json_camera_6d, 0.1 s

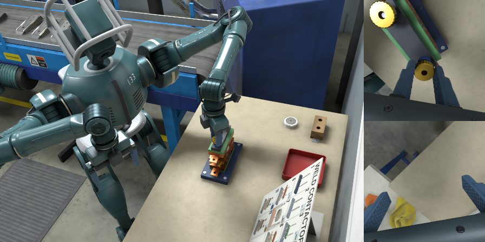R -180 145 1036, 11 71 69, 80 -48 37, 110. L 115 58 1227, 11 72 69, 34 62 -70, 28. Base. Camera 1076, -11 -71 -69
{"right": {"position": [-0.180, 0.145, 1.036], "rotation": [-0.595, -0.509, 0.622, 0.796, -0.480, 0.369], "gripper": 0.110}, "left": {"position": [0.115, 0.058, 1.227], "rotation": [0.932, -0.316, 0.176, 0.344, 0.621, -0.704], "gripper": 0.028}, "base": [0.000, 0.000, 0.000]}

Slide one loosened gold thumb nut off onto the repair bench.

{"right": {"position": [-0.180, 0.145, 1.036], "rotation": [-0.595, -0.509, 0.622, 0.796, -0.480, 0.369], "gripper": 0.110}, "left": {"position": [0.114, 0.057, 1.226], "rotation": [0.791, -0.485, 0.373, 0.601, 0.502, -0.622], "gripper": 0.000}, "base": [0.000, 0.000, 0.000]}
